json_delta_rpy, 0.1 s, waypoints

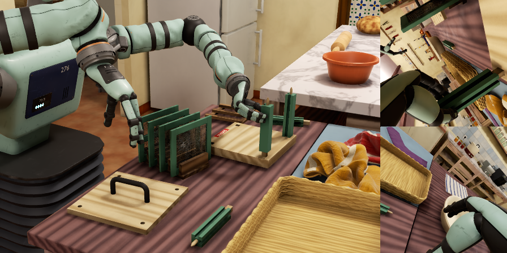R 570 -294 244, -1 0 -100, 91 -41 0, 81, tips 13 -10 103, 18 89 104, 3 90 105. L 665 168 133, 95 -12 -30, 12 99 -2, 17, tips 13 -24 104, 18 -53 105, 4 -54 105. Base. Camera 1040 -937 564, -43 82 -37, 88 47 0

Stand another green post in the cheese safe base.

{"right": {"position": {"x": 0.3, "y": -0.1, "z": -0.3}, "rotation": {"roll": 0.3, "pitch": 0.0, "yaw": 0.6}}, "left": {"position": {"x": -0.2, "y": 0.2, "z": -1.8}, "rotation": {"roll": 0.2, "pitch": 0.2, "yaw": 0.0}, "grip": 0.03, "thumb": {"thumb_x": 3.4, "thumb_y": -24.5, "thumb_z": -10.0}, "index": {"index_x": -1.0, "index_y": 16.0, "index_z": -6.5}, "middle": {"middle_x": 0.0, "middle_y": 9.0, "middle_z": -3.5}}, "base": {"forward": 0.3, "left": -0.3, "turn_left": 0.0}}
